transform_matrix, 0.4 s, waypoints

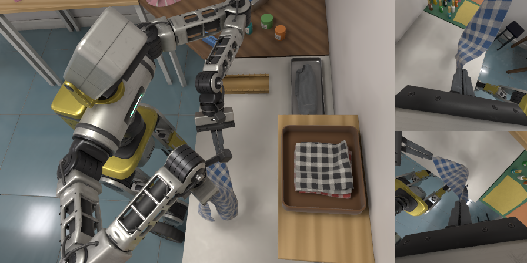R 362 -169 390, -7 6 -100, 88 -46 -9, 2. L 339 5 250, 25 -57 -78, -90 -43 2, 2. Base. Camera 592 -376 1222, -30 38 -88, 92 34 -17
right matrix: 0.462 0.884 -0.070 0.362 0.887 -0.459 0.057 -0.169 0.018 -0.089 -0.996 0.390; gripper: 0.002
left matrix: 0.346 -0.903 0.254 0.339 -0.698 -0.429 -0.574 0.005 0.627 0.021 -0.779 0.250; gripper: 0.002
base: 0.000 0.000 0.000

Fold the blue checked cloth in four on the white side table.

right matrix: 0.305 0.949 -0.079 0.352 0.952 -0.302 0.044 -0.174 0.018 -0.089 -0.996 0.381; gripper: 0.000
left matrix: 0.351 -0.918 0.184 0.323 -0.774 -0.395 -0.495 0.014 0.527 0.031 -0.849 0.263; gripper: 0.000
